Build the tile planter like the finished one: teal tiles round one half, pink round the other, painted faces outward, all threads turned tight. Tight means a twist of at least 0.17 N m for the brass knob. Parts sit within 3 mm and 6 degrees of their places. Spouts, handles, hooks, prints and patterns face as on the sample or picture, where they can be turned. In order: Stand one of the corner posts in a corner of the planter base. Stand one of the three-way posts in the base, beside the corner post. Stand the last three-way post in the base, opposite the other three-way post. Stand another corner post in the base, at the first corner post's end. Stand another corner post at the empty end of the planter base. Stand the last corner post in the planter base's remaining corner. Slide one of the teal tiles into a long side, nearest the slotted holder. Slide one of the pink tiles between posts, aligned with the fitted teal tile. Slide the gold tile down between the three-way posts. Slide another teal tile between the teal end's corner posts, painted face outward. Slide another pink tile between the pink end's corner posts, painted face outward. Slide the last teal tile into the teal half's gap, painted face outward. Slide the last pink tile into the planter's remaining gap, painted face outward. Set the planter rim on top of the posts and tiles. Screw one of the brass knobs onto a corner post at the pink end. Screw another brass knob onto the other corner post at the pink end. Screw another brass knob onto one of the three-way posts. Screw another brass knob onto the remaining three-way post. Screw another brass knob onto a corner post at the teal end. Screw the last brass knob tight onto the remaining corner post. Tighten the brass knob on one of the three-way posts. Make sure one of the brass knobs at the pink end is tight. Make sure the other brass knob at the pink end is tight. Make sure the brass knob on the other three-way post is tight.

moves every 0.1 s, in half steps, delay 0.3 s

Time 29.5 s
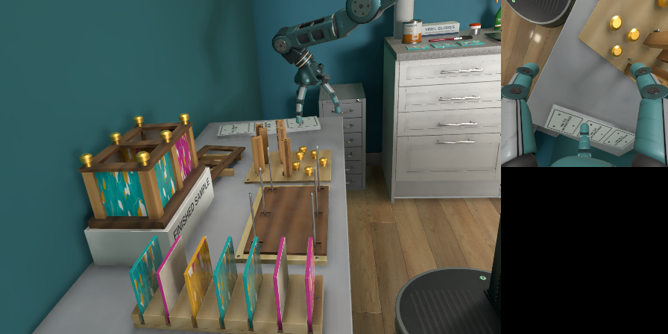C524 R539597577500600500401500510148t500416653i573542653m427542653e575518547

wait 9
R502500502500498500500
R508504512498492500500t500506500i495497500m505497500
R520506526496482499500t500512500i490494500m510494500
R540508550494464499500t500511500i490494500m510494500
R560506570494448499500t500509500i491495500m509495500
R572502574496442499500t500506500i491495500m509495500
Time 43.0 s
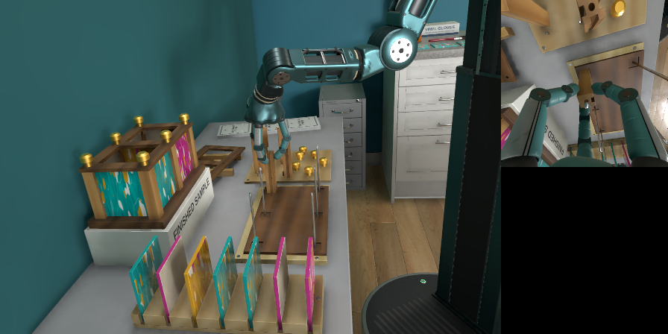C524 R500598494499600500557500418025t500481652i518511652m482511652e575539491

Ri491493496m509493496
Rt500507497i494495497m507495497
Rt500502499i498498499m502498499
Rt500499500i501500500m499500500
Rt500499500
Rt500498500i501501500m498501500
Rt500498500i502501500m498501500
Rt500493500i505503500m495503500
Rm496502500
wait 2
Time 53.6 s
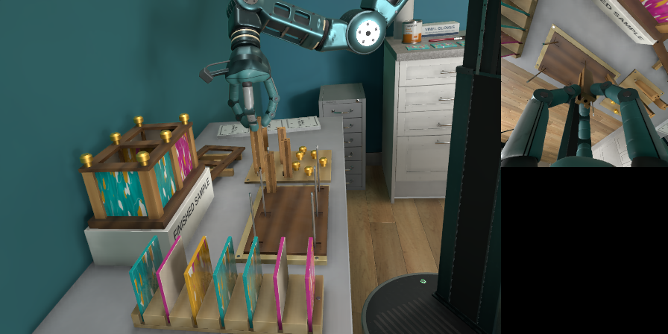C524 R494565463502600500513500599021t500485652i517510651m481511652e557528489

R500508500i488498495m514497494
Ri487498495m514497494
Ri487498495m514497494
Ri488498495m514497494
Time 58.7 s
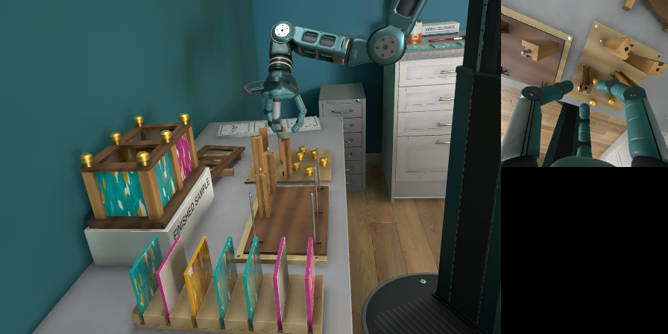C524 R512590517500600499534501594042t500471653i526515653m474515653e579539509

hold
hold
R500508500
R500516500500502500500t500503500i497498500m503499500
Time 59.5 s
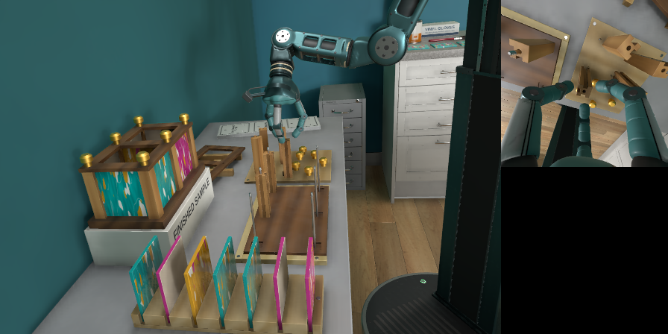C524 R512594518500600500534500594039t500472653i524514653m476514653e579540509

R500510500t500505500i495497500
Rt500506500i499500500m502499500
Rt500503499i495497498m504498498
Rt500505497i491495495m509495496
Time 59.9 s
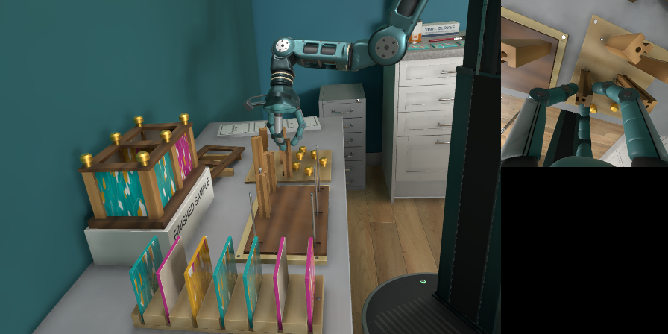C524 R512599518500600500534500594027t500480653i519511653m481511653e579540509

R500500500t500506496i488493494m511494494
R500490500t500504498i491495496m509495496
R500480500502498502500
R503470494508484510500
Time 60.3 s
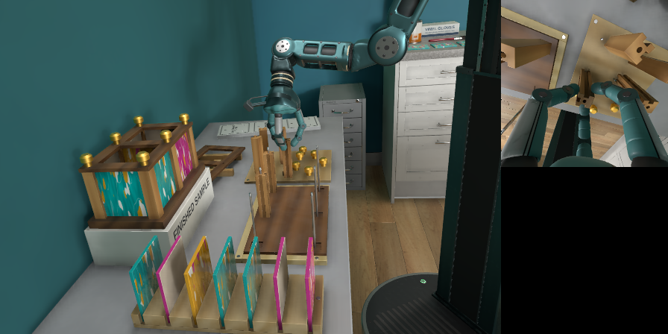C524 R512600518500600500534500594024t500482652i518510653m481511653e579540509

R506466489515466517500i491496496m509496496
R507466483520452524500i491496496m509496496
R508468479523444529500i491496496m509496496
R509470475525442529500i491496496m509496496
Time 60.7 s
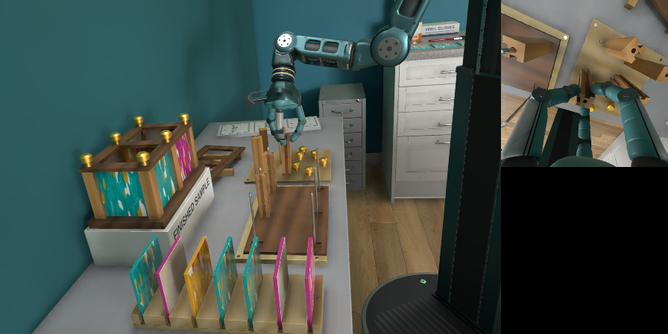C524 R512595517495600504527498596023t500483652i518510652m481511652e581540509

R509470475528440527500i491496496m509496496
R509470475528440525500i491496496m509496496
R511472475528440525500i491497496m509496496
R511472475528440525500i491497496m509496496
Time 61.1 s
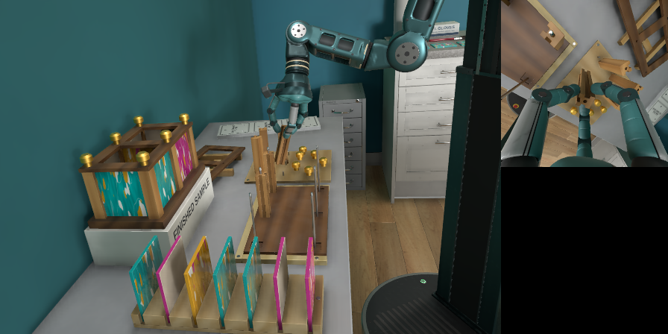C524 R513588513472595514490483598023t500483652i518510652m481511652e588544504

R509472475530440524500i491497496m509496496
R509470475530440524500i491497496m510496496
R509470473533440522500i491497496m510496496
R509472473533440520500i491497496m510497496
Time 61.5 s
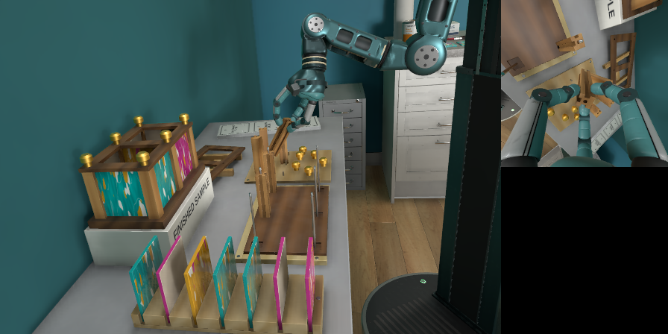C524 R515582508448584515456459580023t500483652i518510652m481511652e597546500

R507472473533440518500i491497496m510497496
R507472475534440516500i490497496m510496496
R507474473536440515500t500504498i489497496m511496495
R507478473536440513500i489497496m512496495
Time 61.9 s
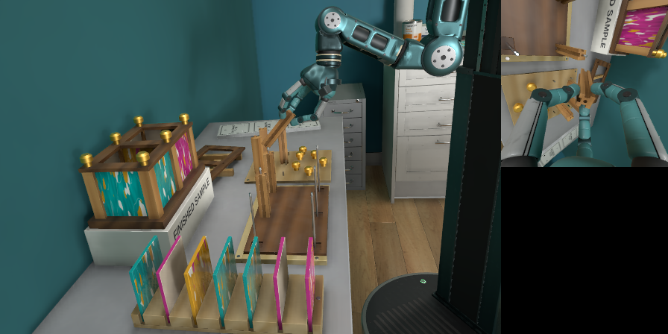C524 R516576502431572507437436544023t500483652i518510652m481511652e605547497

R505480470537438509500i489497495m512496495
R506484469535438506500t500505498i487496495m513495495
R506488467536438504500t500504498i488497495m512496495
R506490467534438502500i488497495m512496495
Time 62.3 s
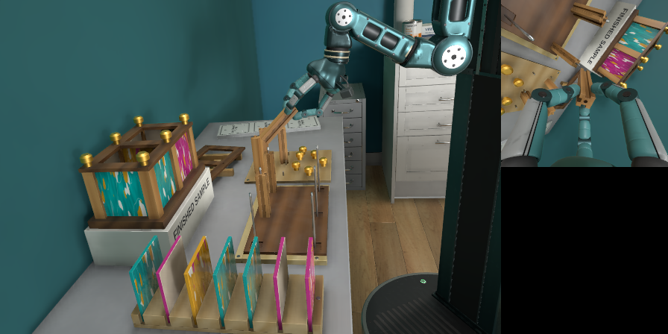C524 R517570496424565493435424497023t500483652i518510652m482511652e609547497

R504490466535438500500t500505498i487496494m513495494
R504492464535438498500i487496494m514495494
R502490464535438498500i487496494m513495494
R503490462533436496500i487496494m513496494
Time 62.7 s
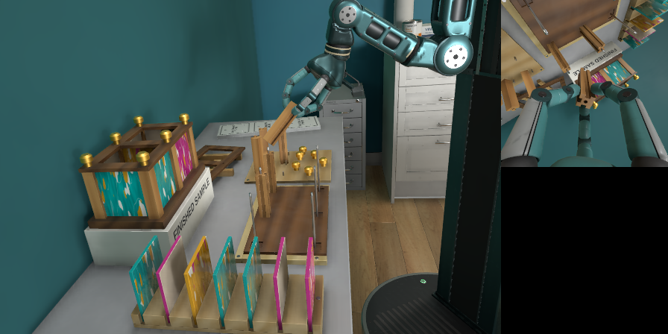C524 R519568489430567476449429452022t500483651i518510652m482511652e609547497

R503490462533436496500t500504498i487496494m513496494
R505490462534436494500i487497494m513496494
R505490462534438494500i487497494m513496494
R505490460532436492500i487497495m513496494
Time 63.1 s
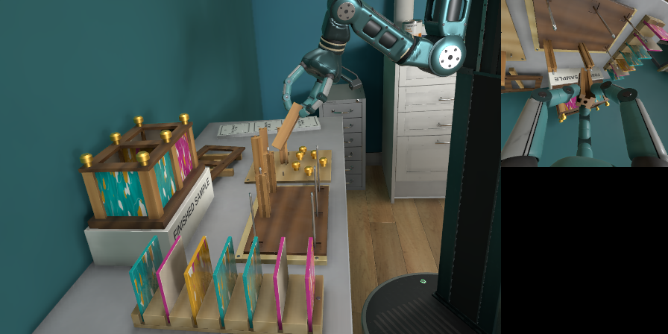C524 R520566481445576465477446419022t500483651i517510652m482511652e605547496

R506490458532436492500i487497495m513496494
R504488458532436494500i487497495m513496495
R504490458534436494500i486497495m513496495
R505490460532438494500i486497494m513496494
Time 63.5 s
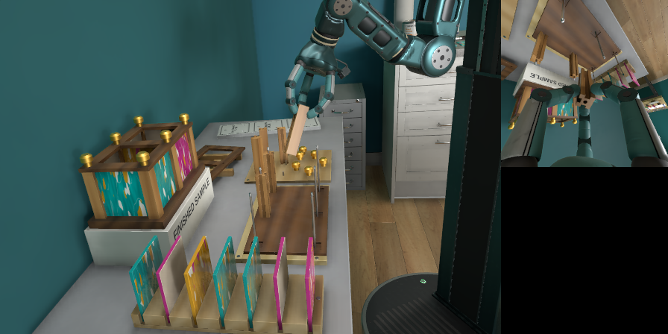C524 R521564473465586464516467407022t500483651i518510652m482511652e598546493

R505490460532438492500i486497494m514496494
R505492462532438492500i486497494m514496494
R505496462534438492500t500503499i487497495m514496495
R506500467534440492500i487497495m514496494
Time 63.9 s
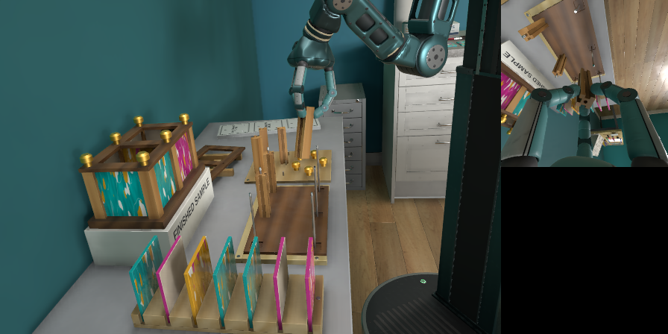C524 R523563465484595474555486418022t500483651i517510652m482511652e591544488

R503504472530446493500i486497495m514496494
R503510484519466495500i486497494m514496494
R501512494507486497500i486497494m514496494
Ri486497494m514496494
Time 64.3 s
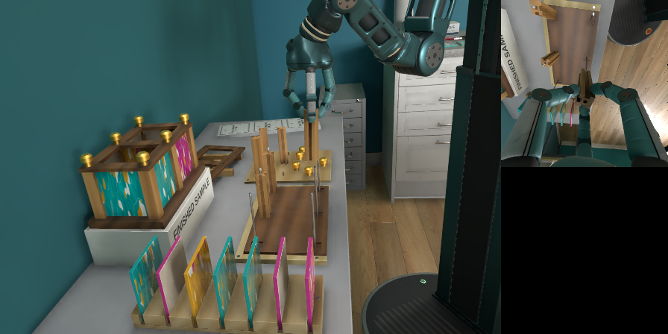C524 R524562458498600494585499447022t500483652i518510652m482511652e587542482

R500504502500500500500i487498495m514496494
Ri487498495m514496494
Ri486498495m514496494
Ri486498494m514496494
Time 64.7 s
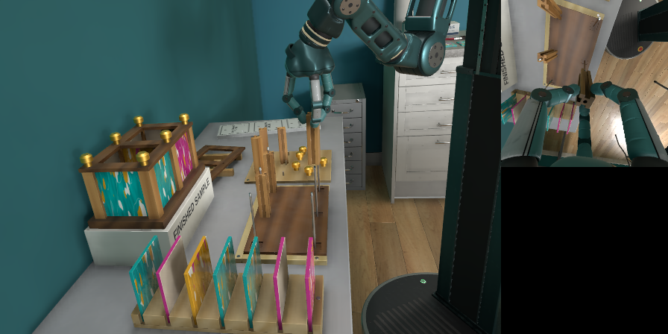C524 R524564457500600500590500456022t500483652i517510652m482511652e586542480

Ri486498494m514496494
Ri486498494m514496494
Ri487498495m514496494
R500498502500498500500t500503499i487498495m514496494
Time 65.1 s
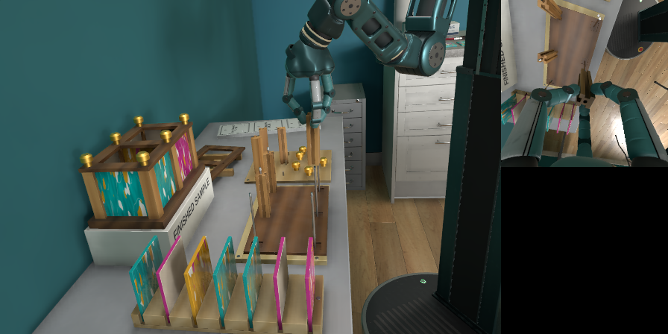C524 R524564457500600500590500456022t500483652i517510652m482511652e587542480

R499498504498488498500i487498495m514496494
R499500508497478495500i487498495m514496494
R499504506497482495500i487498495m514496494
R497508504i487498495m514496494
R500512500i487498495m514496494
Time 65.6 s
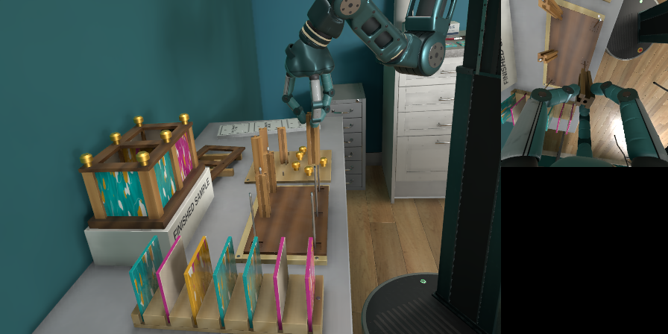C524 R524564457500600500591500459022t500483652i517510652m482511652e587542481

R500512498i487498495m514497494
R500510498i487498495m514497494
R500510500i487498495m514497494
Ri487498495m514497494
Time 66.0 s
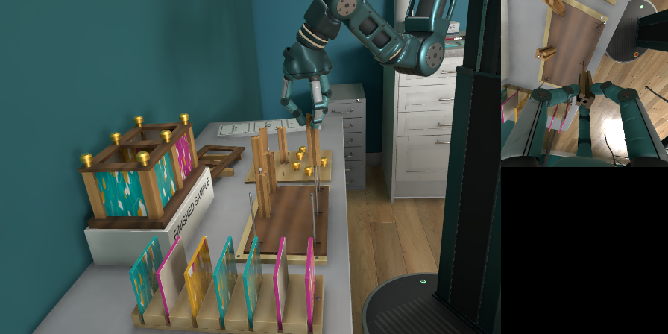C524 R524566458502600498594497467022t500483652i517510652m482511652e587542482

Ri487498495m514497494
R500500500i487498495m514497494
Ri487498495m514497494
R500502500i487498495m514497494
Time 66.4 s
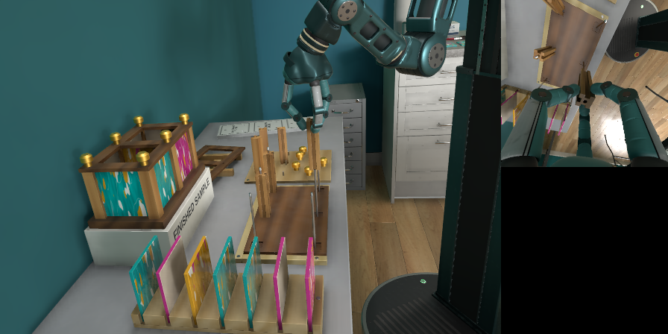C524 R524568458502600498594497467022t500483652i518510652m482511652e588543483

R500516500i487498495m514497494
R500536500i487498495m514497494
R500564500i487498495m514497494
R500584500i487498495m514497494
R502596500i487498495m514497494
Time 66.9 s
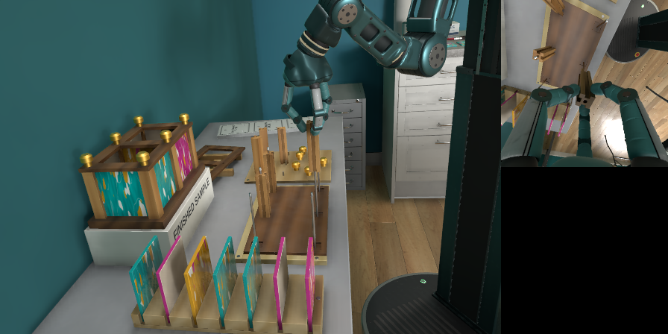C524 R524570458502600498594497467022t500483652i518510652m482511652e588543483

R502594500i486498494m514497494
R500576500i486498494m514497494
R500552500i487498495m514497494
R500528500i487498495m514497494
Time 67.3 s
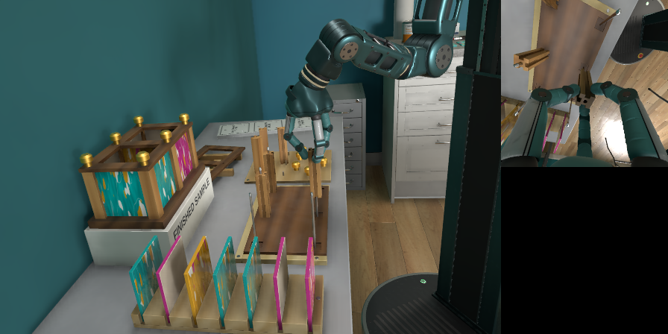C524 R524587458503600499594497467022t500483652i518510652m482511652e593544486

R500516500i487498495m514497494
R500508500i487498495m514497494
R500506500i487498495m514497494
R500504500i486498494m514497494
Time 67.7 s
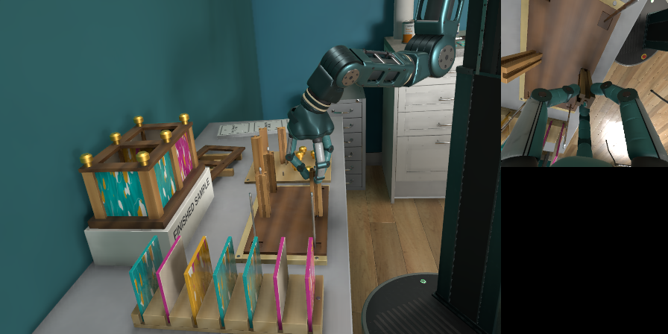C524 R524597458503600498594497466022t500483652i518510652m482511652e595545487

Ri486498494m514497494
Ri487498495m514497494
Ri487498495m514497494
Rt500502499i490498496m511498496
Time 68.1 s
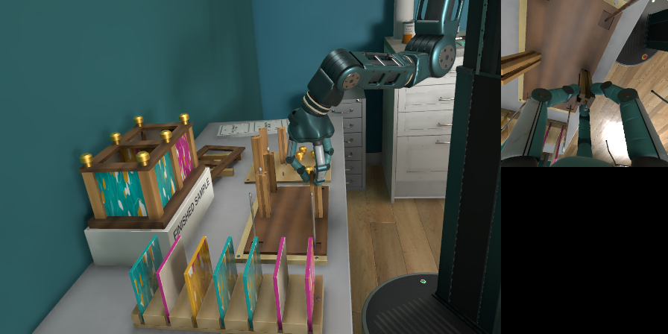C524 R524598458502600498594497467023t500483652i518510652m482511652e595545487

Rt500501500i496499499m504499499
Rt500499500i501500500m499500500
Rt500498500m499501500
Rt500498500i501501500m499501500
Rt500497500i502501500m498501500
Rt500493500i505503500m495503500
Rt500492501i506503500m495503500
Rt500494500i504502500m497502500
Rt500497500
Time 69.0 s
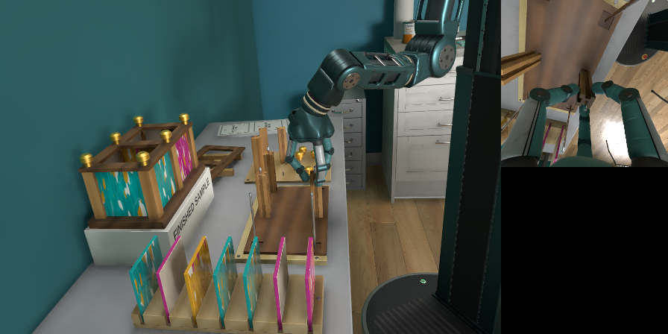C524 R524598458502600498594497466028t500480652i520511653m479512653e595545487

R500498500
R500488500
R500474502
R497450508500504500500
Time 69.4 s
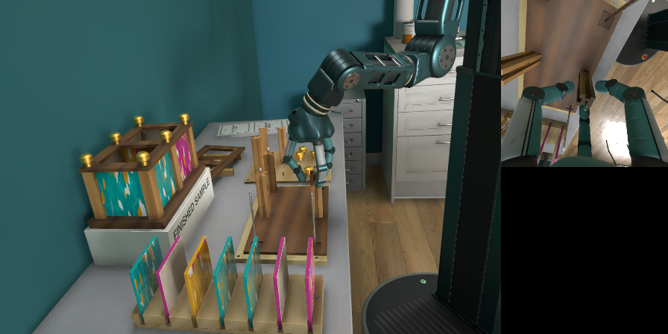C524 R524598458502600498594497466040t500473652i525514653m475514653e595545487

R494436519500512500500t500499500i501500500
R482442556502534498500
R470464596503552496500t500499500
R462482619505562497500
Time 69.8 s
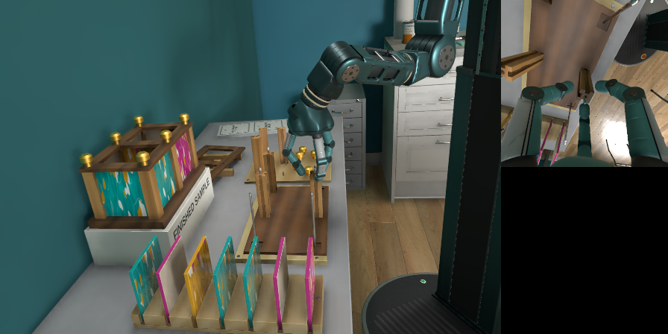C524 R524593459502600498594497466040t500472652i525514653m475514653e595545487

R460492629504562499500
R460498629504560499500
R460500631504558499500
R460502629504556501500
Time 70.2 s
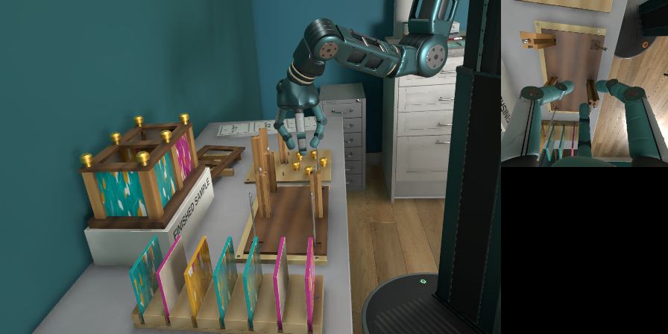C524 R519584475503600499578497438041t500471652i525515653m475514653e590544488

R460502629504556501500
R461504627504556501500
R462506629504556501500
R463510627504556503500
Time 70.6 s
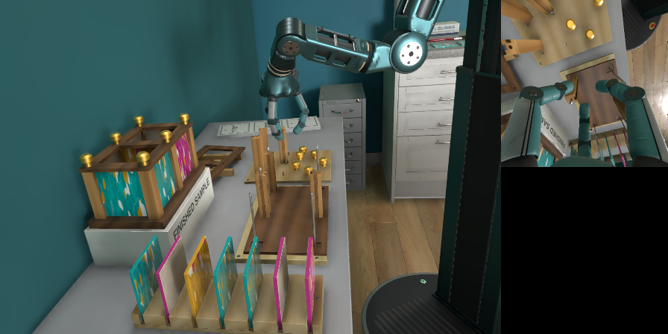C524 R510584502503600499546498411041t500471652i525515653m475514653e580541494

R466512622503556505500
R471518603503550505500
R478526577501540504500
R488526543502524502500
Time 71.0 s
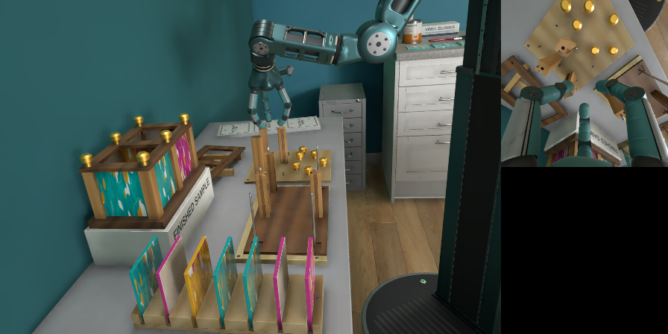C524 R502586529503600499507499400041t500471652i525515653m475514653e567535503

R498522514
R500514498502502500500
hold
hold
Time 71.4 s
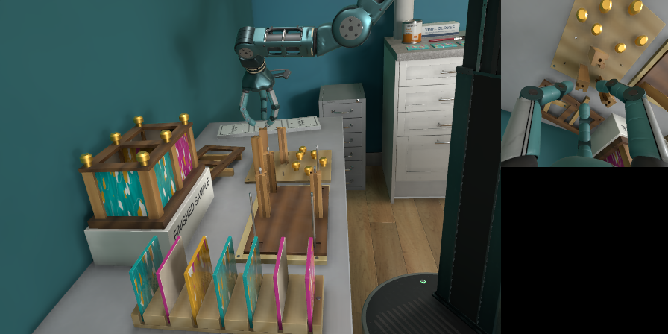C524 R498590546500600499478499402041t500471652i525515653m475514653e557526511

hold
hold
R500506500
R502514500t500502500i497498500m503498500
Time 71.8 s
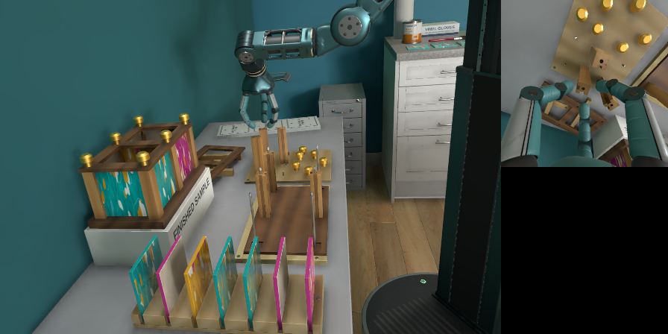C524 R498592546500600500477500403041t500471652i525515653m475514653e557526511

R502526500t500504500i495497500m505497500
R500534502t500504500
R500530502t500504500i495497500m505497500
R500520500t500504500i495497500m505497500
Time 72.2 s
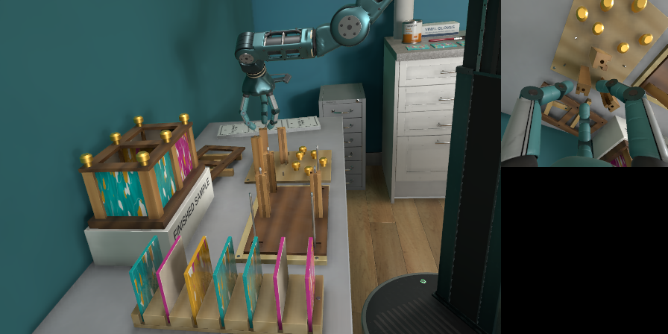C524 R498593546500600500477500403040t500471652i525514653m475514653e557526511

R500510500t500504500i495497500m505497500
Rt500504501i498499500m505497500
Rt500502499i496498498m504498498
R502502498t500505497i491495495m507496495
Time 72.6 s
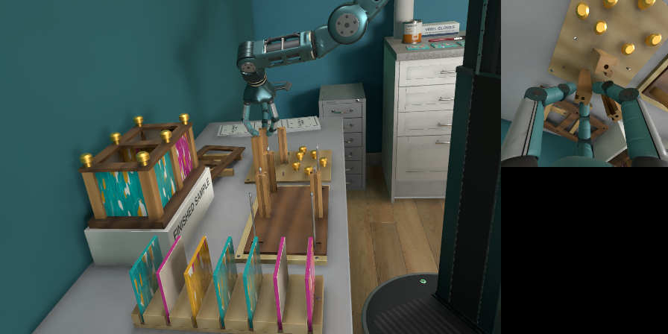C524 R498599546500600500477500403028t500477652i519511653m481511653e555525512

R500502500500502500500t500507496i489493494m509495494
R500500500t500505498i492495496m507496497
Rt500505498
hold
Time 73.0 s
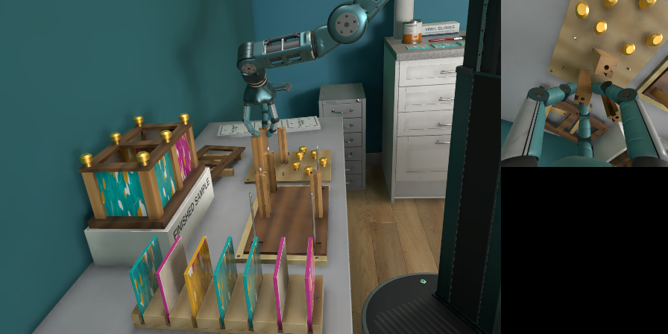C524 R498599546500600500477500403025t500478652i518510653m483510653e555525512

hold
R500490500
R501478496500498500500
R507458483496494499500
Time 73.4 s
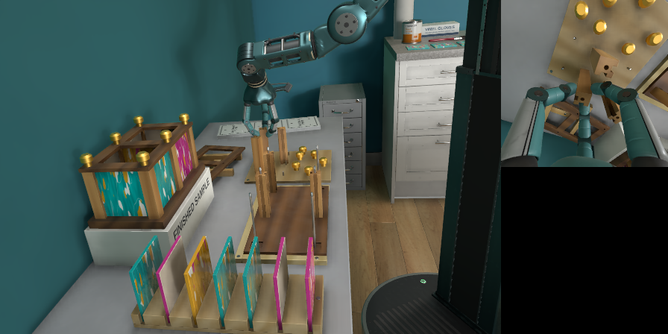C524 R498600546500600500476500403024t500478652i518510652m484509652e555525512

R515442462493488495500
R528428434491480492500
R540422412492470490500t500507497i491494495m508495496
R553424398491458492500t500508497i490493495m509495495
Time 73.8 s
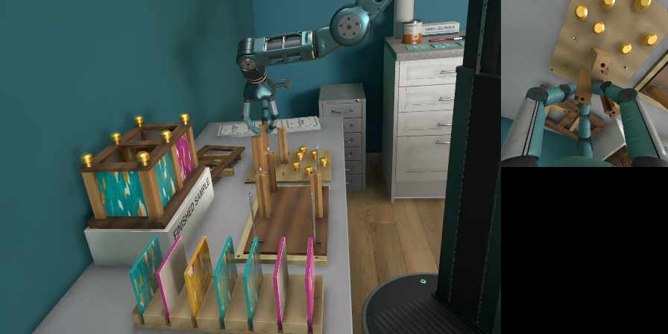C524 R498595545500600499478499402024t500478652i518510652m484509652e557527511

R558428393493448495500i489493495m510494495
R562434391494440499500i489493495
R562440395497432504500i489493495m509495496
R560448403499428506500i489493495
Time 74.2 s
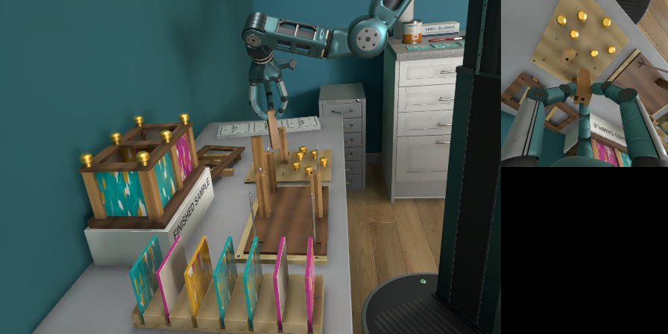C524 R506580528506600495498495400024t500478652i518510652m484509652e566534504

R555456410499428508500t500509496i490493495m506496497
R550466416499426508500i491493495
R545476423501428508500i491493495
R536490435503432507500i491492495
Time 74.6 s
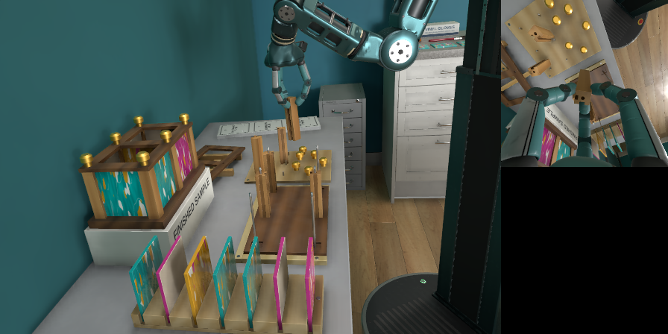C524 R519567507506600496543494410022t500478652i517510652m486508651e580541495

R527502450503442505500i491492495
R518512471502464502500i491492495m506496497
R506514489500486502500t500506498i495494497m502498499
R500510498i495494497m502498499
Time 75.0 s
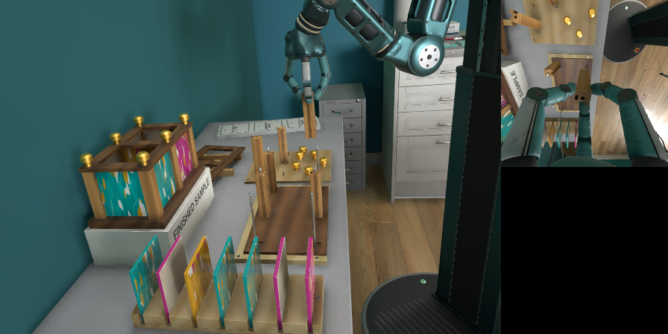C524 R528562491501600499582499442022t500478652i517510652m486508651e592545492

R498504500498500500500t500507497i495493497m502498499
Ri495493497m502498499
R500500500i495493497m502498499
Ri495493497m502498499
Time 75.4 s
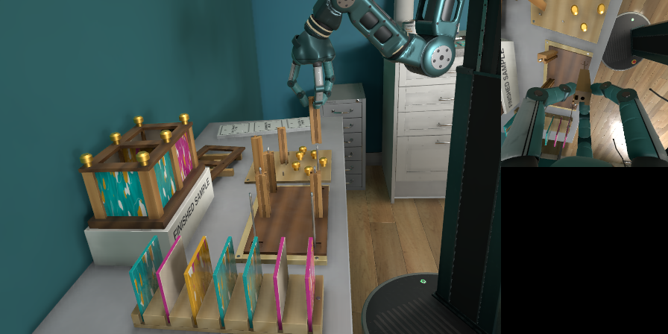C524 R530564487500600501590501457023t500477652i517510652m485509652e597546493

Ri494493497m502498499
Ri494493497m502498499
Ri494493496m502498499
R500500500500502500500i494492496m502498499
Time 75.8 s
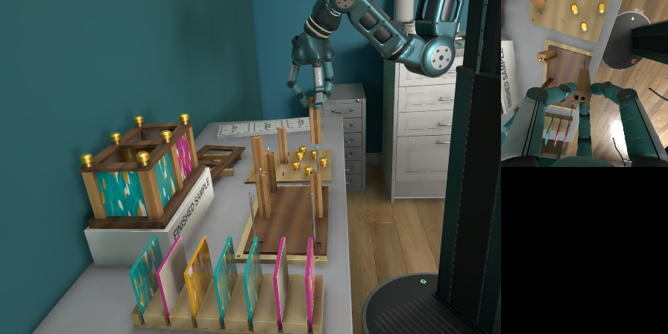C524 R530564487500600500590500457023t500478652i517510652m485509652e597546493

R502502498502514500500i494492496m501498499
R505504497504526501500i494492496m501498499
R502506498504520501500i494492496m501498499
R500506500i494493496m501498499
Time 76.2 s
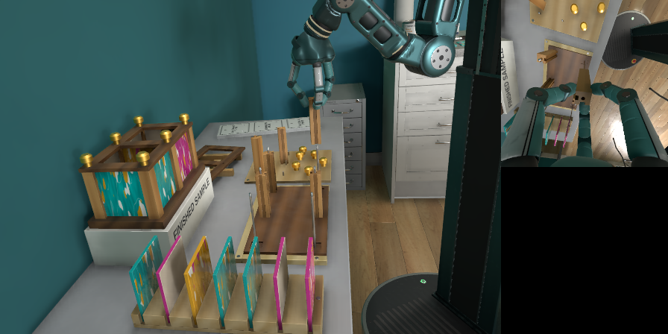C524 R530564487500600500590500456023t500478652i517510652m485509652e597546493

R500508500i494493496m501497499
R502510500i494493497m501497499
R502510500i494493497m501497499
R500508500t500507497i494493497m501497499
